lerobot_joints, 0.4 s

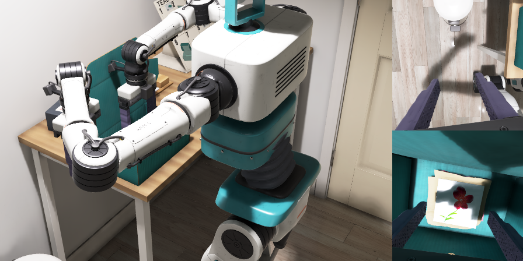R joints 85 6 -95 94 -95 84 -93, 391 44 101, 0 0 -100, 1 -100 0, 109. L joints 87 86 -79 129 -85 97 -131, 321 362 198, 0 1 -100, 11 -99 -1, 64. Torso joints 373. Base. Camera -549 1179 1106, 45 -69 -57, -84 -54 0
{"right_j1.pos": 85.5, "right_j2.pos": 6.2, "right_j3.pos": -95.4, "right_j4.pos": 93.6, "right_j5.pos": -94.9, "right_j6.pos": 84.1, "right_j7.pos": -92.6, "right_grip.pos": 85, "left_j1.pos": 87.3, "left_j2.pos": 86.3, "left_j3.pos": -78.7, "left_j4.pos": 129.1, "left_j5.pos": -84.9, "left_j6.pos": 97.0, "left_j7.pos": -130.6, "left_grip.pos": 50, "t1.pos": 372.7, "forward.pos": 0.0, "left.pos": 0.0, "turn_left.pos": 0.0}

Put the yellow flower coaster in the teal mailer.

{"right_j1.pos": 87.4, "right_j2.pos": 10.3, "right_j3.pos": -93.9, "right_j4.pos": 98.0, "right_j5.pos": -93.1, "right_j6.pos": 85.7, "right_j7.pos": -92.0, "right_grip.pos": 89, "left_j1.pos": 87.3, "left_j2.pos": 86.3, "left_j3.pos": -78.7, "left_j4.pos": 129.1, "left_j5.pos": -84.9, "left_j6.pos": 97.0, "left_j7.pos": -130.7, "left_grip.pos": 50, "t1.pos": 372.8, "forward.pos": -0.2, "left.pos": 0.0, "turn_left.pos": 0.0}
